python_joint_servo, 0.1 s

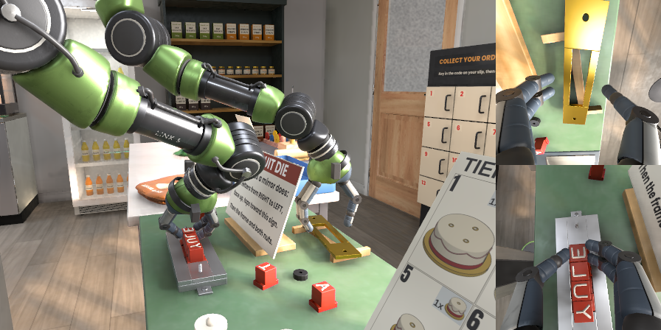R joints -32 6 60 42 -98 1, 308 97 46, -10 60 -80, 98 17 0, 21, tips 0 -19 145, 12 19 146, -12 18 147. L joints -16 18 53 -20 -34 -149, 596 97 46, 0 0 -100, 100 3 0, 71, tips 0 45 145, 12 -43 146, -12 -44 146. Torso joints 803. Base. Camera 344 -605 328, 12 97 -21, 99 -12 -2
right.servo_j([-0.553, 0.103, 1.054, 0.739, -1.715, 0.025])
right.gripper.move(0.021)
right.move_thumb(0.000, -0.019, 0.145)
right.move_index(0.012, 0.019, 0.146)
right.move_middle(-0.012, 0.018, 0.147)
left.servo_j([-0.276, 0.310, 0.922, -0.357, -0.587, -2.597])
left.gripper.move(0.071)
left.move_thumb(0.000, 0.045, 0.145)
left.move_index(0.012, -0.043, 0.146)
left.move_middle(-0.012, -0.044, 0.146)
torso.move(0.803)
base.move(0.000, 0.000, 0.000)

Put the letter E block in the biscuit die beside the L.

right.servo_j([-0.554, 0.109, 1.038, 0.738, -1.707, 0.019])
right.gripper.move(0.006)
right.move_thumb(0.000, -0.011, 0.143)
right.move_index(0.012, 0.012, 0.145)
right.move_middle(-0.012, 0.011, 0.144)
left.gripper.move(0.072)
left.move_index(0.012, -0.044, 0.146)
